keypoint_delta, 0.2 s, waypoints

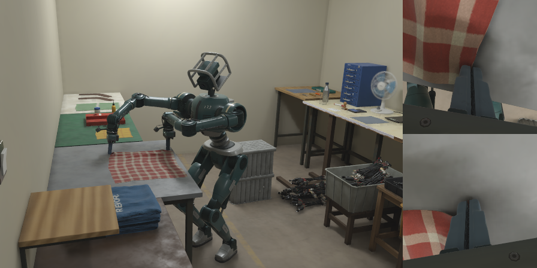R -555 823 2265, -13 99 -9, -30 5 95, 2. L -200 823 2361, -2 100 -7, -29 6 95, 2. Base. Camera 1639, 1 29 96, 100 -2 0

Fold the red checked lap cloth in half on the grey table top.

R503483496497500506500500497 L503483497499500497496500505 B500500500
